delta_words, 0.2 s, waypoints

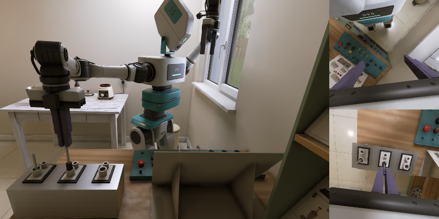R -292 280 458, 0 100 0, 100 0 6, 6. L 246 -7 1023, 0 100 0, 59 0 81, 128. Base. Camera 539, 2 33 94, 100 -5 0

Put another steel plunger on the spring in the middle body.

R right 1 down 13 tipaway 0 close 6 B500500500
